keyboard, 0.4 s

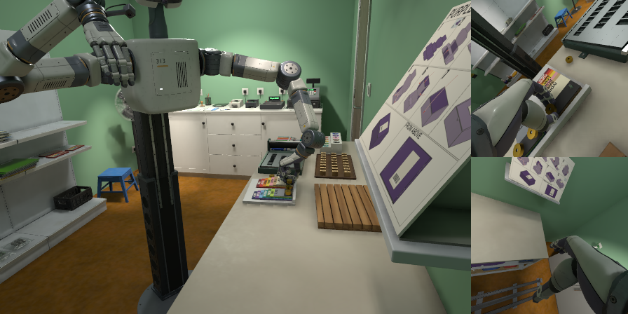R -282 34 777, 0 100 0, 64 0 -77, 96, tips 15 -12 123, 21 106 124, 4 106 125, -13 107 122, -28 104 102. L 213 507 1274, 0 100 0, 85 0 -53, 17, tips 16 -31 124, 24 -62 125, 6 -64 125, -10 -43 55, -22 -42 51. Base. Camera 559, -1 29 96, 100 5 0

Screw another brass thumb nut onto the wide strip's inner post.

L> z5 thumb 4 15 4 index 1 -8 1 middle 0 -9 2
